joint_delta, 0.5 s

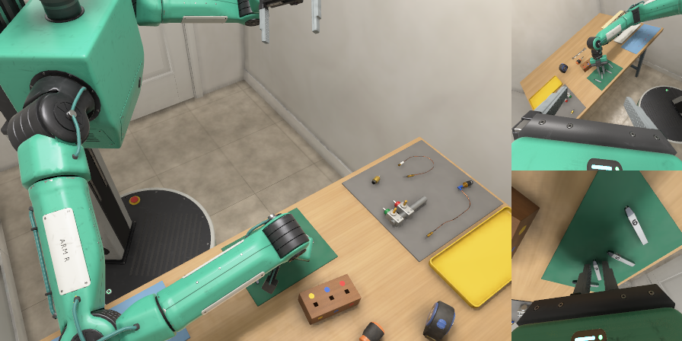R joints 33 59 -36 106 -99 83 134, 539 -325 18, 7 37 -93, -98 19 0, 22. L joints 76 23 -38 105 -83 89 -40, 536 1 400, 3 -76 -65, -88 29 -38, 110. Torso joints 583. Camera 483 -776 842, -2 65 -76, 100 2 -1

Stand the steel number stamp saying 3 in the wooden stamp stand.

R508499497502495510506478
